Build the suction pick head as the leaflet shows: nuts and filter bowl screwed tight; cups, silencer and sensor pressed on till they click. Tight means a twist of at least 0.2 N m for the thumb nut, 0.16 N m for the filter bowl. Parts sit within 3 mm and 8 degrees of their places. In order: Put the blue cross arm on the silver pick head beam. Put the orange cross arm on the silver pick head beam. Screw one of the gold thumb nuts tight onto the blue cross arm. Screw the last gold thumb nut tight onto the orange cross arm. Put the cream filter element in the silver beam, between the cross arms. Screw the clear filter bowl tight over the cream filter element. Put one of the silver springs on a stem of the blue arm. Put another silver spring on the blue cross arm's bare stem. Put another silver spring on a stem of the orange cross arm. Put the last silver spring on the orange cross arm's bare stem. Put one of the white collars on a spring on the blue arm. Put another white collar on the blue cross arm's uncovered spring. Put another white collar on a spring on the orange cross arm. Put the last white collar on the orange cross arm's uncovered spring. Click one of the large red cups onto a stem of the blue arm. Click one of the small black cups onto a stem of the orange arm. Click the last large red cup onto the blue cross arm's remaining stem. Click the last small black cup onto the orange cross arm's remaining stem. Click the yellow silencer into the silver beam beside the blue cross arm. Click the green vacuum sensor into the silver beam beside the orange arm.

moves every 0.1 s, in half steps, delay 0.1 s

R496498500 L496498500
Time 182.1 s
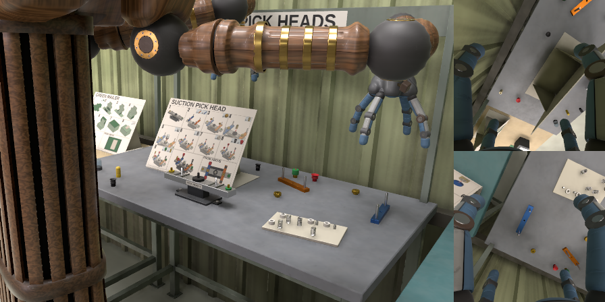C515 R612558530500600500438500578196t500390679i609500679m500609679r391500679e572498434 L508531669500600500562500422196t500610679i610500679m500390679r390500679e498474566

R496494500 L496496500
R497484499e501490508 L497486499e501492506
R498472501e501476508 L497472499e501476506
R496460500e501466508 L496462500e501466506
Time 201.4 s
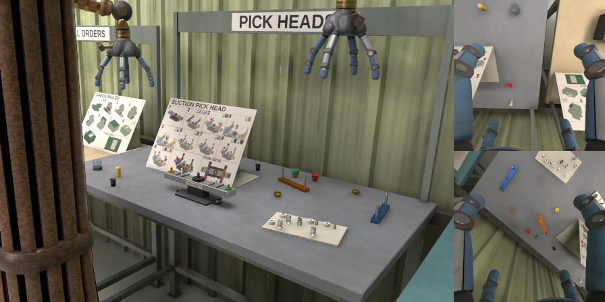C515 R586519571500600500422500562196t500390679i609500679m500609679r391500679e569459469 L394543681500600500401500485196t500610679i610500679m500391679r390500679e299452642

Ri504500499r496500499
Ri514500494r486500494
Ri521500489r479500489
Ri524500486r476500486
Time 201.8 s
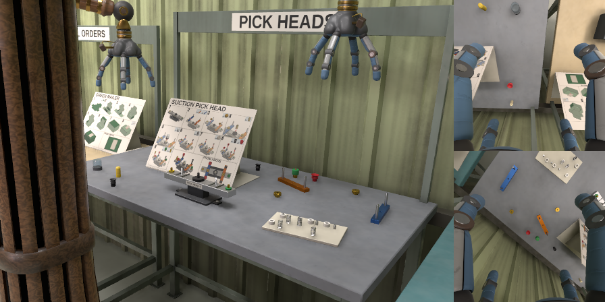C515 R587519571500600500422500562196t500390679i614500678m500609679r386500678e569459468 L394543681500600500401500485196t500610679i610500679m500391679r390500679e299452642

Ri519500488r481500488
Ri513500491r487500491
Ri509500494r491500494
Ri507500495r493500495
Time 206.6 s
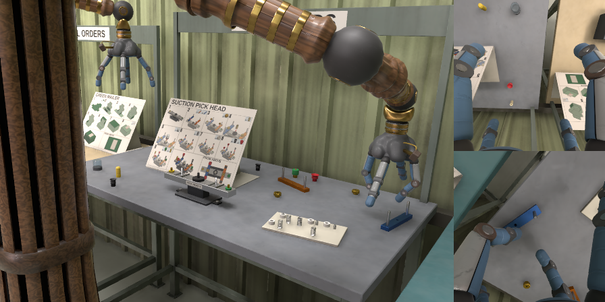C515 R618601524500600500425500566044t500468679i644500659m500531679r356500659e556503443 L394543681500600500401500485196t500610679i610500679m500391679r390500679e299452642

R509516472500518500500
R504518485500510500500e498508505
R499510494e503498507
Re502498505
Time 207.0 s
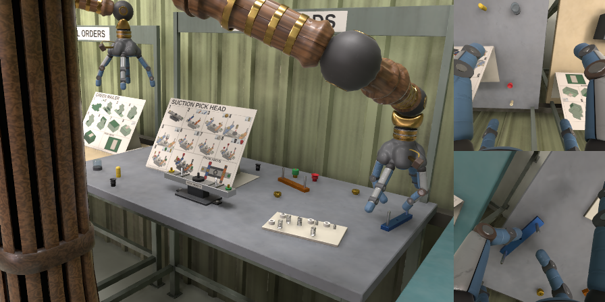C515 R620604519499600500434500575044t500468679i644500659m500531679r356500659e555504442 L394543681500600500401500485196t500610679i610500679m500391679r390500679e299452642

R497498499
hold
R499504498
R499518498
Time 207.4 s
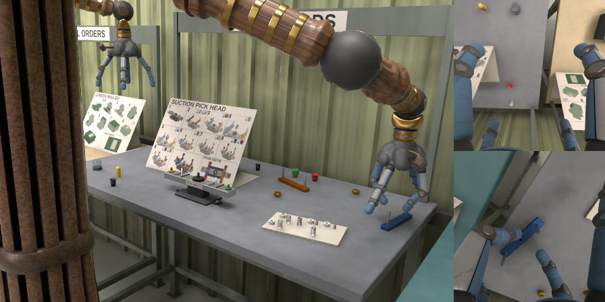C515 R619604519500600500433500575044t500468679i644500659m500531679r356500659e555505442 L394543681500600500401500485196t500610679i610500679m500391679r390500679e299452642

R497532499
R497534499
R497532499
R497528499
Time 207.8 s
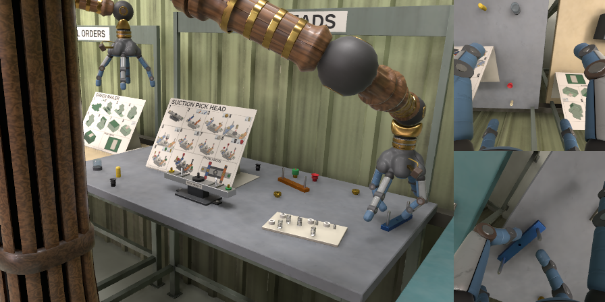C515 R619611519499600500433500575044t500468679i644500659m500531679r356500659e554509444 L394543681500600500401500485196t500610679i610500679m500391679r390500679e299452642

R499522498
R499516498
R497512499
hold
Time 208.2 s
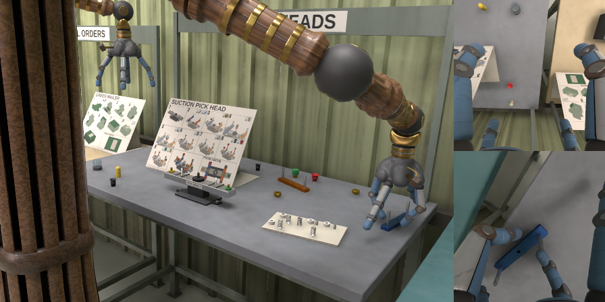C515 R619616519500600500433500575044t500468679i644500659m500531679r356500659e553511446 L394543681500600500401500485196t500610679i610500679m500391679r390500679e299452642

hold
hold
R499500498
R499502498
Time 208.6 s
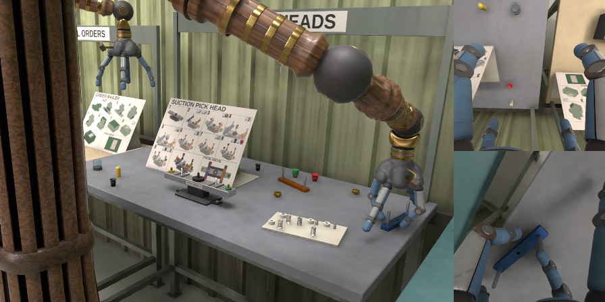C515 R619617519500600500433500575044t500468679i644500659m500531679r356500659e553511446 L394543681500600500401500485196t500610679i610500679m500391679r390500679e299452642

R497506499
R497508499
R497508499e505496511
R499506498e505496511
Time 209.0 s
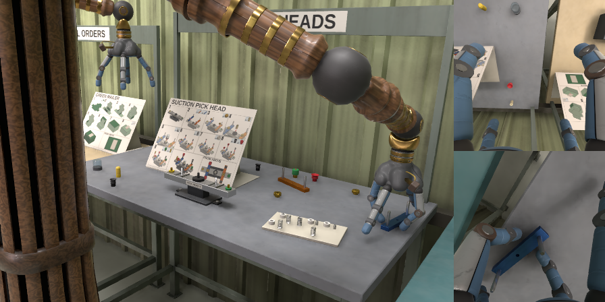C515 R619619519500600500433500575044t500468679i644500659m500531679r356500659e553511447 L394543681500600500401500485196t500610679i610500679m500391679r390500679e299452642

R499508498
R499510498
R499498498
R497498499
